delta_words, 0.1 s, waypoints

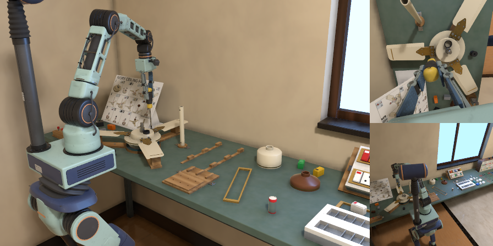R -193 433 1777, 3 100 0, -51 2 -86, 31. Base. Camera 689, -1 31 95, 100 3 0

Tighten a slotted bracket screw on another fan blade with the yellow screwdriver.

R cw 27 close 9
